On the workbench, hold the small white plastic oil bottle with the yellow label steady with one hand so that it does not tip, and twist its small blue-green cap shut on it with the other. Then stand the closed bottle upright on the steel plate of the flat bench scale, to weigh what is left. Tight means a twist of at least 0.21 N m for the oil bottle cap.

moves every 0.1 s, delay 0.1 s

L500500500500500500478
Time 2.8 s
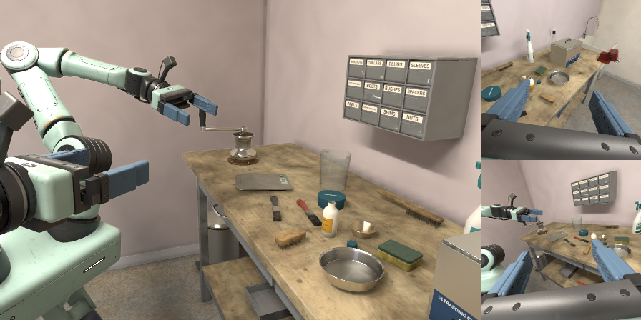C517 R457536366543507590590503456094e376493344 L476539471579529447442508419094e356510498

L508502501501499502500
L521504502502497505500
L536513499503495509500
L547525493504493513500
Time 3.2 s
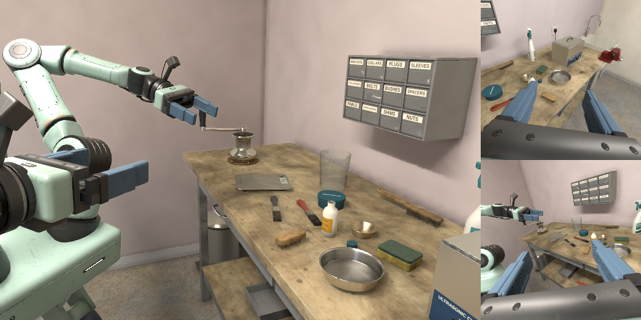C517 R457536366543507590590503456094e376493344 L481540471579533449444507418072e361506498

L555535489505491516500
L560538488506490518500
L563538489507489518500
L564536490507489519500
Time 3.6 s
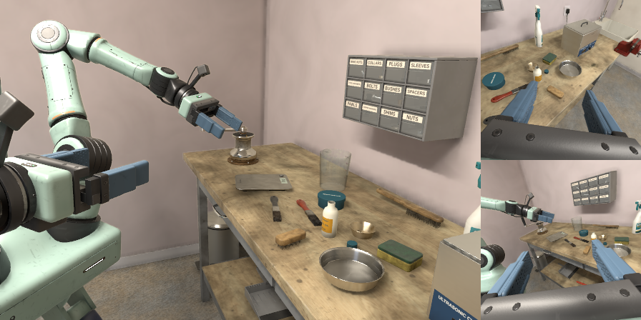C517 R457536366543507590590503456094e376493344 L499551468576550459451502413072e384494497

L565536491507489519500
L565536492506489519500
L564537492506489518500
L563536491506489518500
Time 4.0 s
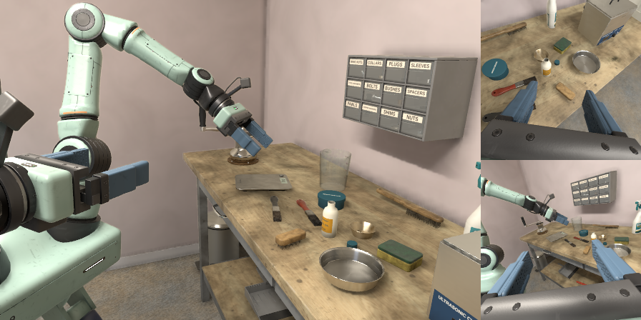C517 R457536366543507590590503456094e376493344 L519561466568567471461500408072e413487484

L560536491505489518500
L558535493505489517500
L553534495505489516500
L546532497505490513500e560530494
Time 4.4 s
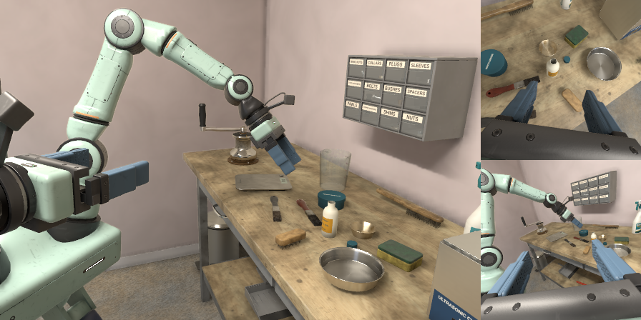C517 R457536366543507590590503456094e376493344 L537573463556581481471498404072e437493481

L539531497505491512500e552527482
L532530497505493511500e545524473
L527530496504494510500e540523469
L521529497504495509500e534521472
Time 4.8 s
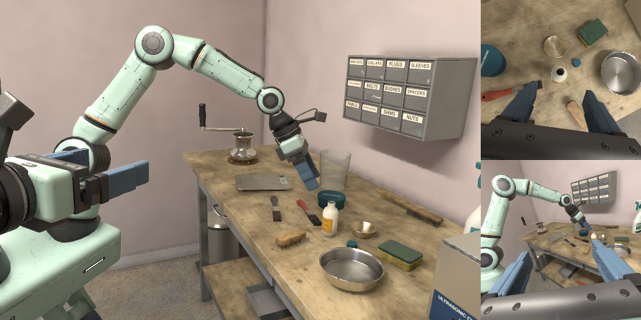C517 R457536366543507590590503456094e376493344 L548582463546588489479499402072e452501476

L513522498e523515480
L507512499502498503500
hold
hold
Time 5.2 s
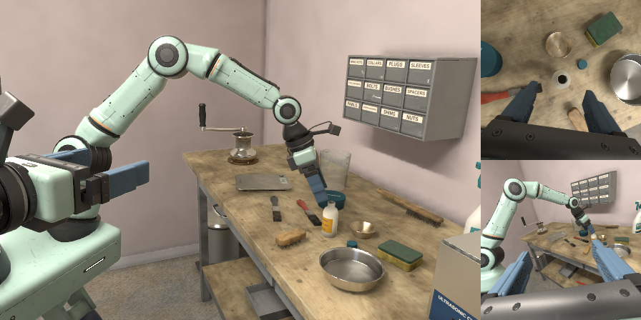C517 R457536366543507590590503456094e376493344 L551588462542591493482500402072e458505471

hold
L501502500
L504510499
L509520498e512512492
L513530497e518518486
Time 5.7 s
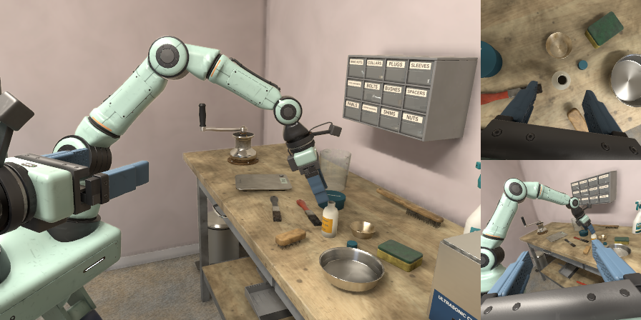C517 R457536366543507590590503457094e376493344 L552589462542591493483500402072e460506470

L516536497e522522482
L515533496e520521483
L512527497e516518486
L508517498e510512491
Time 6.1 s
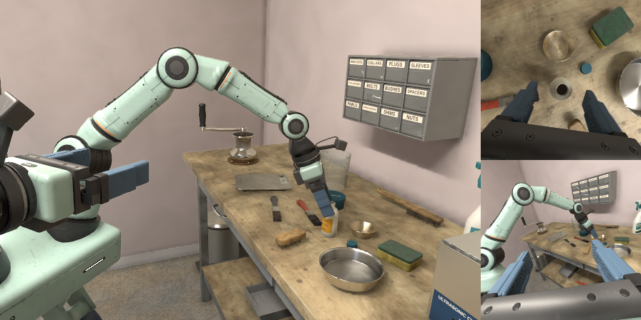C517 R457536366543507590590503457094e376493344 L557599461541591493483500402072e466513465

Le505506495
hold
L500501500500500500463
hold
